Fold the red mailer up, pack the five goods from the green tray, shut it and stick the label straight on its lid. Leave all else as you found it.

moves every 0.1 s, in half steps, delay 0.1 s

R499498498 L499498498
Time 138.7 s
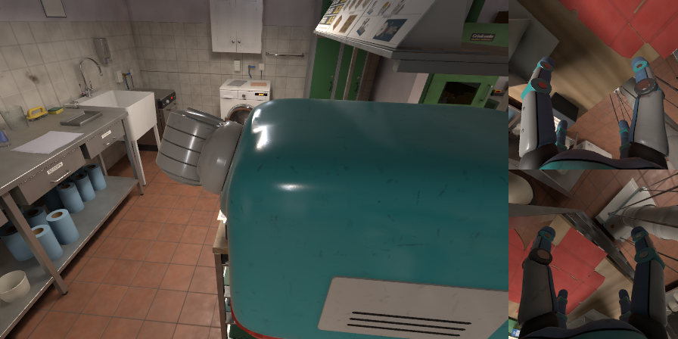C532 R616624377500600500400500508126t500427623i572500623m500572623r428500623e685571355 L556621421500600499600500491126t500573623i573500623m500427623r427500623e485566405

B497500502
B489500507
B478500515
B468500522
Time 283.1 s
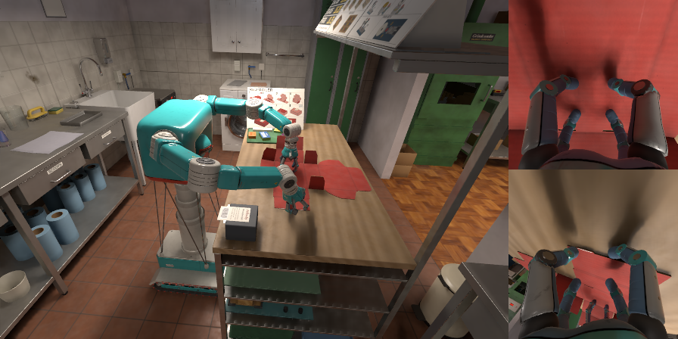C532 R555662450536586535430500571060t500463623i536500623m500537623r463500623e470598407 L556664530500600500423500436060t500536622i536500623m500463623r463500622e510601586

Lr500500502
R501500502 Li502500501
R501504507
R502506511
R503504516503500497500i502500501
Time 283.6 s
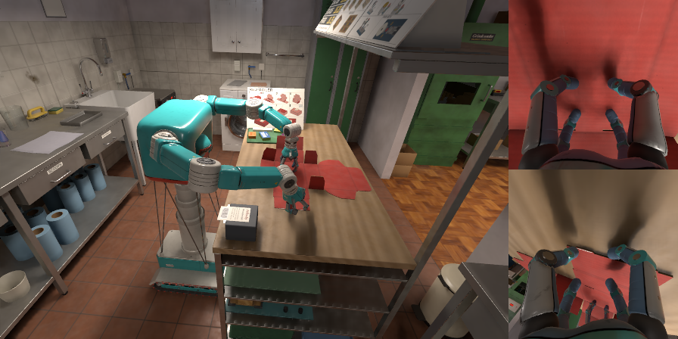C532 R555662451536586535430500572060t500463623i535500622m500537623r463500623e470598407 L556664530500600500423500436060t500536623i536500623m500463623r463500623e510601585

R500500516506500495500 Lt500502501r500500502
R498492510512500490500i504500502
R497482505517500483500 Li503500501
R497474508515500487500
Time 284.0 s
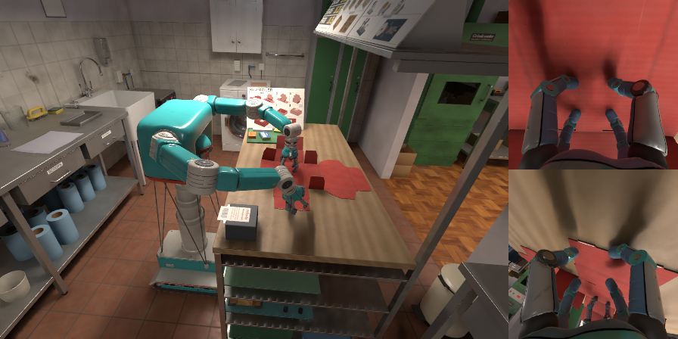C532 R555661452542582540430501572060t500463623i538500623m500537623r463500623e469599406 L556664530500600500423500436060t500536623i536500623m500463623r463500623e510601585

R498472513512500492500i499500500
R499480511i497500499 Lm500501501
Ri494500499
Ri493500499 Lt500503501i504500501
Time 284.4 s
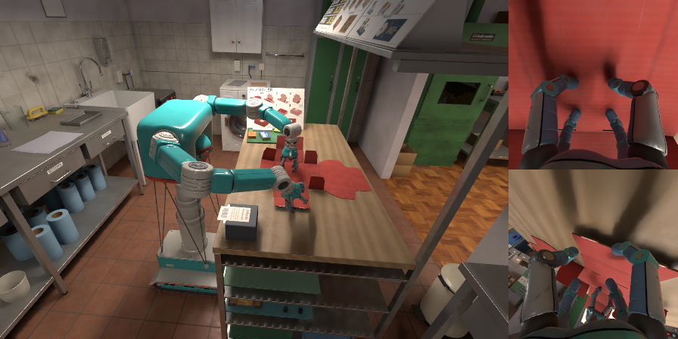C532 R555656453546577545430501571060t500463623i542500624m500537623r463500623e465599403 L556664530500600500423500436060t500536623i536500623m500463623r463500623e510601585

Ri492500499
R501496510i491500499
R502486517i491500499
R501474526i490500499
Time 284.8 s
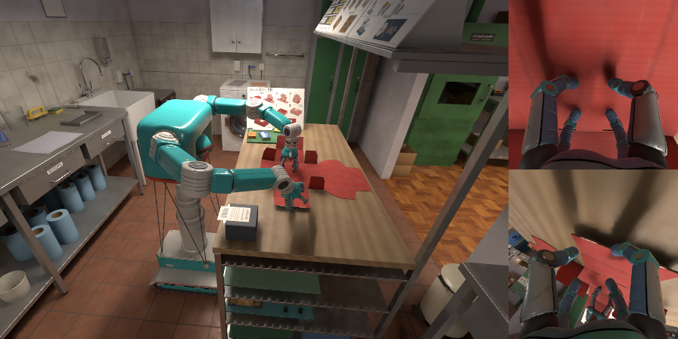C532 R555656453546577544430501571060t500463623i541500624m500537623r463500623e465599403 L556664530500600500423500436059t500536623i536500623m500463624r463500623e510601585

R502470533503500500500i489500499 Li504500501m500501500
R502472536i488500499 Lm500500499
R503474537i488500499e509480511
R503476540i488500499e509482511 Lt500504501
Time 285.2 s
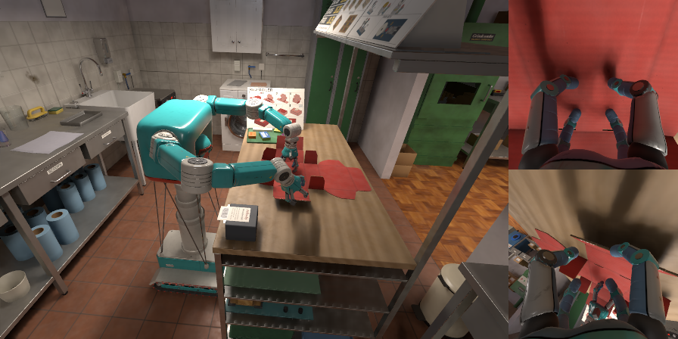C532 R555649456547577544430502572060t500463623i539500623m500537623r463500623e465596404 L556664530500600500423500436059t500536623i536500623m500464623r463500623e510601585

R505478543
R507482542 Li504500501r499500502
R507480539i497500501
R506478537i499500501
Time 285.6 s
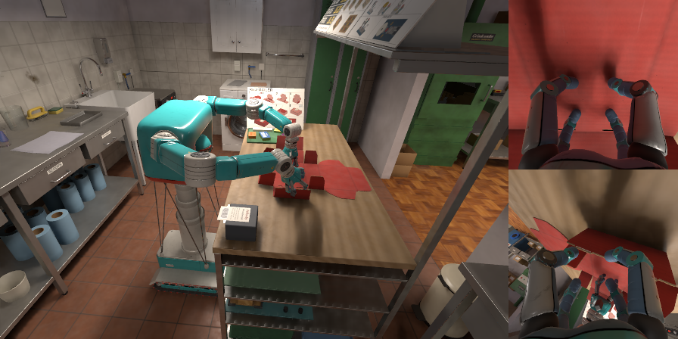C532 R555644464546577545430500572060t500463623i530500622m500537623r463500623e468592406 L556664530500600500423500436059t500536623i536500623m500463623r464500623e510602585

R504468536i501500501 Lt500504500i505500500
R504458536i503500501
R506454540i503500501
R506454547i503500500 Li504500501r498500502
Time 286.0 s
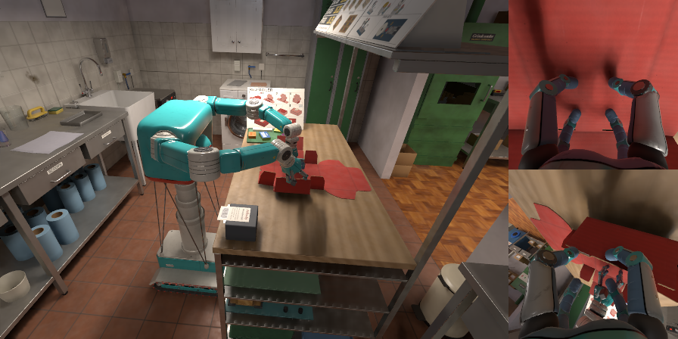C532 R556637472546576545430500572060t500463623i533500623m500537623r463500623e470589409 L556664530500600500423500436061t500537623i537500623m500463623r464500623e510602585

R506458559i502500500e520470530
R507468566i502500499
R508478570
R507488566 Lt500502501r497500502
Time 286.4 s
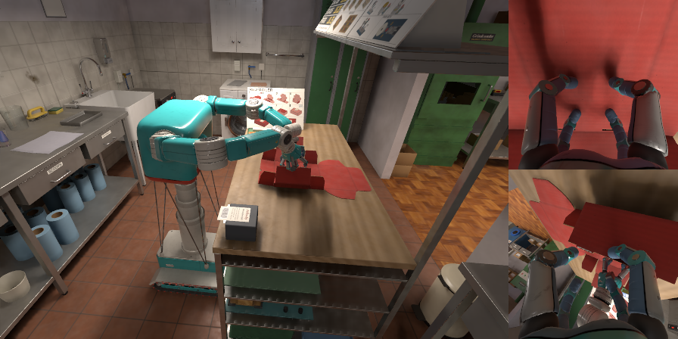C532 R558629485546576545430500572060t500463623i536500623m500537623r463500623e475584416 L556664530500600500423500436061t500538623i537500623m500463623r464500623e510602585

R508494552
R507500536 Lt500501501
R504502529
R503500519 Lr496500502
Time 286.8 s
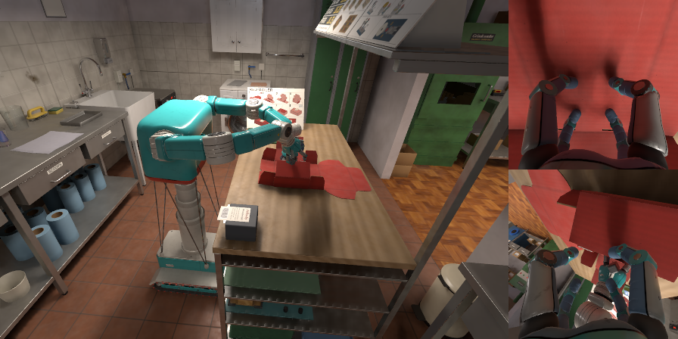C532 R559628495546576545430500572060t500463623i537500623m500537623r463500623e480582423 L556664530500600500423500436061t500538623i537500623m500463623r464500623e510602585

R501496473e486496483 Li503500502
R496492422
R492498402 Lt500500501
R494508405i501500501
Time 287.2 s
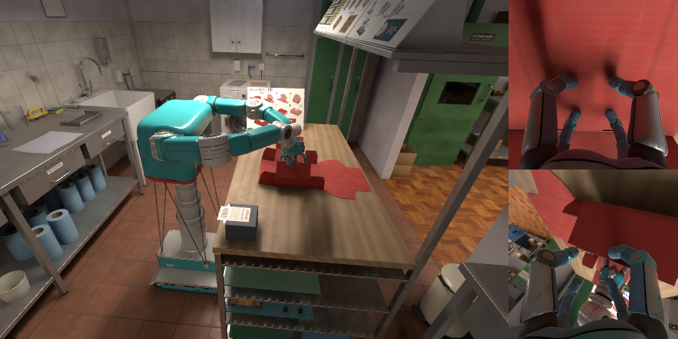C532 R557627483547576545430500572060t500463623i536500623m500537623r463500623e475583416 L556664530500600500423500436061t500538624i537500623m500463623r464500623e510602586

R495518412e462516456 Li503500501
R495522415e465514462 Lr496500502
R495506420i499500500e466514466 Lt500499500
R495488427e469506474 Lr495500502
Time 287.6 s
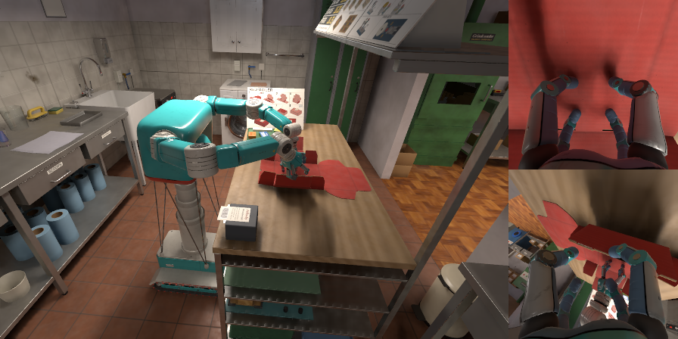C532 R556630467546576545430500572060t500463623i538500624m500537623r463500623e469586409 L556664530500600499423500436061t500538624i537500624m500463623r464500623e510601586

R499488456 Lt500499499
hold
hold
hold
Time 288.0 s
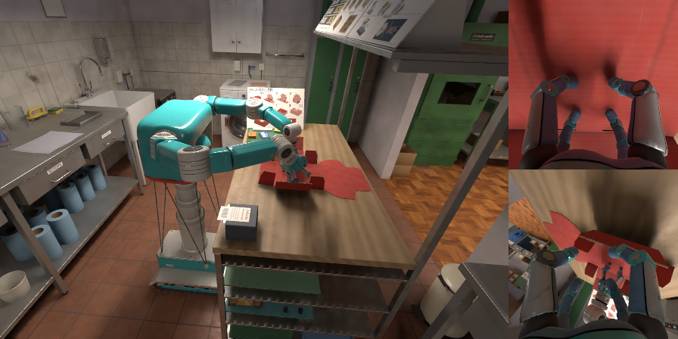C532 R555629459546576545430500572060t500463623i537500623m500537623r463500623e465587405 L556664530500600500423500436060t500537623i536500623m500463623r463500623e510601586

R522496523487504506500t500501500i499500500 L503484503499500493500t500497500i499500500m500502500r500500501
R545494546475508511500t500506499i492500499m500493499r507500499 L507444505498500489500t500495499i492500498m500507499r508500499
R549496560471510512500t500502500i497500500m500498500r502500500 L519414513497500484500t500487497i480500494m500518495r520500494
R541502557471510512500t500506498i491500498m500491498r509500498 L523410517497500484500t500482494i472500490m500527491r529500489
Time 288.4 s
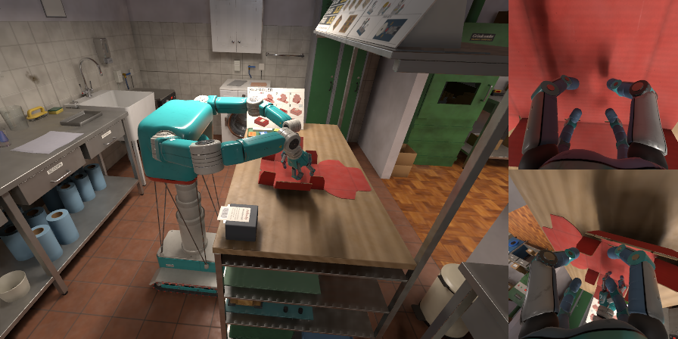C532 R562629465543584534433505574054t500466623i534500623m500534623r466500623e472584412 L558657531506600499423504436053t500533622i533500623m500467622r466500623e510598588

R537510555471510512500t500499500i501500500m500501500r499500500e566480598 L538428528498500486500t500503502i505500502m500496502r496500501
R537518558472508514500i502500500e560490604 L556450544498500486500t500509503i513500504
R535524559471508512500e557500612 L567464553498500486500m500483505
R533530556471510512500m500502501e548510620 L567472553498502486500
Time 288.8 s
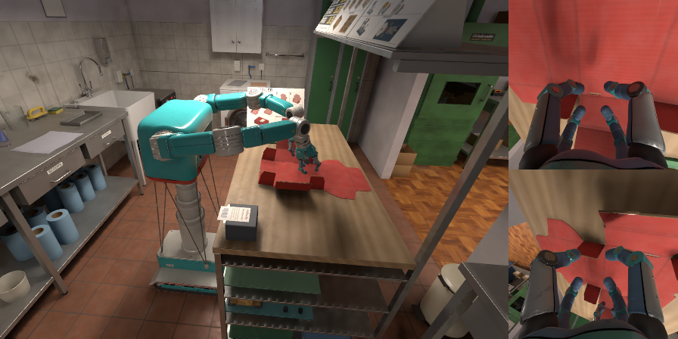C532 R571632477535593512437514576053t500467623i533500623m500533622r467500623e486581433 L568643539517598498424512436047t500531623i529500622m500471623r471500622e510590593

R529530555472510511500 L564476553501500486500t500502500
R526528552474508512500 L562478550501500486500
R516518534482506507500 L540486531499500490500
L513494512
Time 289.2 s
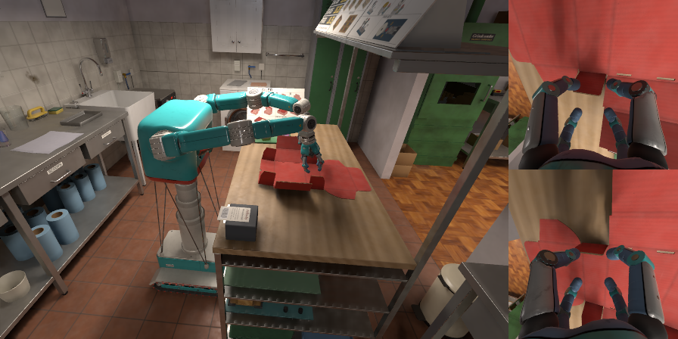C532 R577639488526596491440524576055t500466623i534500623m500534623r466500623e496585461 L583638549527596497426519436055t500534623i534500623m500466623r466500623e510590594

hold
R499496498
hold
R498498501
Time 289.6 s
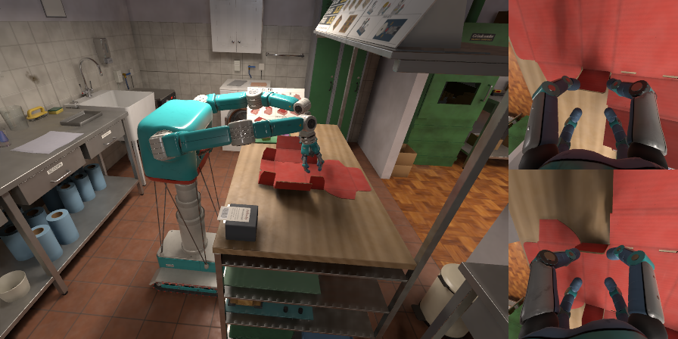C532 R577639488527596489440525576055t500466623i534500623m500534623r466500623e496587465 L584638550528596497426519436055t500534623i534500623m500466623r466500623e510590594

hold
L497496500
L494494500
hold
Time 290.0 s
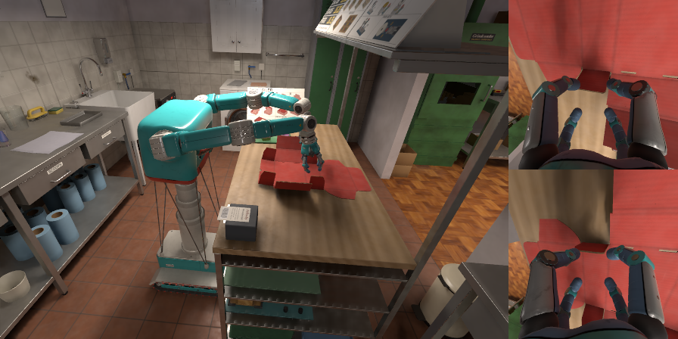C532 R577639488527596489440525576055t500466623i534500623m500534623r466500623e496587465 L583638550528596497426519436055t500534623i534500623m500466623r466500623e510589595

hold
hold
R509528498500500503500 L508528501500500503500
R519554494 L518556503
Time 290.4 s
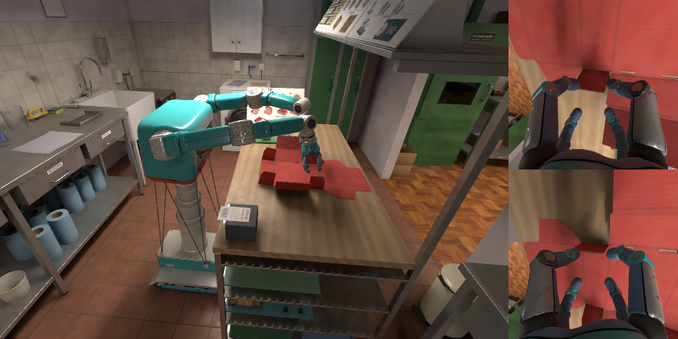C532 R578640488527596489440525576055t500466623i534500623m500534623r466500623e496587465 L583638550528596497426519436055t500534623i534500623m500466623r466500623e510589595

R519558494500500503500 L520558501500500503500
R512542495 L513542502
R504526499 L504526499
R502516499 L503518500502500499500
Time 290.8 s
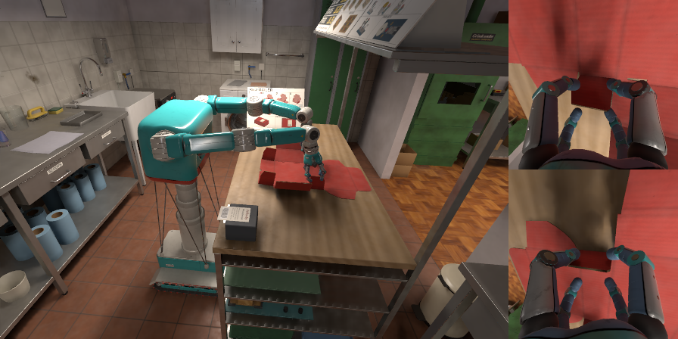C532 R581652487525596489440524576055t500466623i534500623m500534623r466500623e498598474 L587650550525597497425517436055t500534623i534500623m500466623r466500623e510598588

R502508499
hold
R497498503
hold
